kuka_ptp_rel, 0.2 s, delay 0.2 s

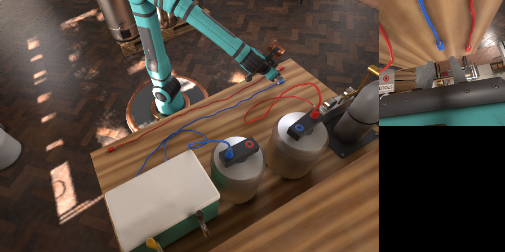R joints -34 -5 127 58 40 -90, 482 428 71, 9 71 -69, -99 12 0, 34. Camera 1039 -292 893, -53 22 -82, 50 86 -10

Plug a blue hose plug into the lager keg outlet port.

PTP_REL {A1 -0.61, A2 1.45, A3 0.39, A4 2.14, A5 -0.97, A6 -2.62}
